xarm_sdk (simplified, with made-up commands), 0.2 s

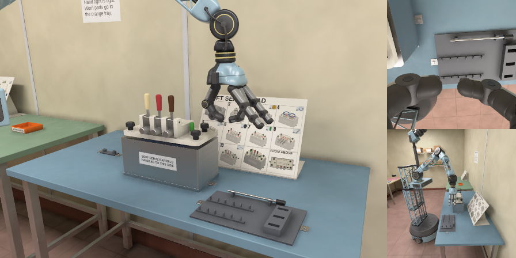R 720 -257 249, 0 -3 -100, 18 -98 3, 17, tips 0 -23 158, 30 122 160, 0 17 159, -30 121 161. Base. Camera 7 -876 486, 66 71 -26, 73 -68 -3
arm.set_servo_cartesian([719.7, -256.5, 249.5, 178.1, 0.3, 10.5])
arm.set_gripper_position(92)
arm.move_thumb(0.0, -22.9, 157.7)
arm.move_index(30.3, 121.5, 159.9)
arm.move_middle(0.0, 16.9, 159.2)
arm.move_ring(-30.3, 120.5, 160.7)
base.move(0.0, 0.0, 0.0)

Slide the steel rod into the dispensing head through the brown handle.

arm.set_servo_cartesian([723.8, -272.5, 231.3, 178.6, 0.1, -0.5])
arm.set_gripper_position(75)
arm.move_thumb(0.0, -21.3, 157.2)
arm.move_index(30.3, 123.5, 157.9)
arm.move_middle(0.0, 14.9, 158.2)
arm.move_ring(-30.3, 123.5, 157.7)
